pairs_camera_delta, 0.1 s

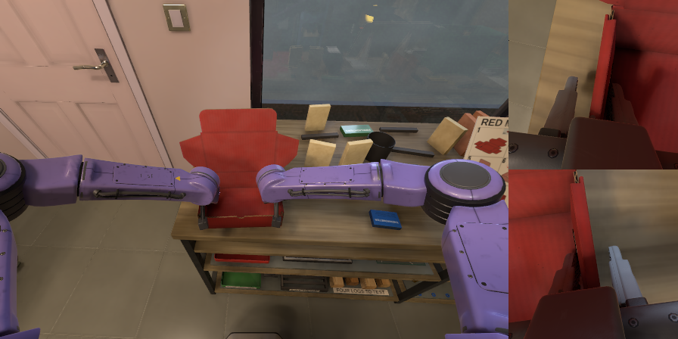R 88 94 722, 19 28 94, 97 -19 -14, 36. L -171 94 713, -21 26 94, 98 13 18, 36. Base. Head 0 47. Camera 1395, 0 -69 -73

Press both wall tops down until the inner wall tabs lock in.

R: position x=+2 y=+12 z=+15 rotation rx=+1.8 ry=+1.5 rz=-0.6 grip=-1 | L: position x=-2 y=+2 z=+4 rotation rx=-0.4 ry=-0.1 rz=+0.3 grip=-1 | base forward=+0 left=+0 turn_left=+0.0
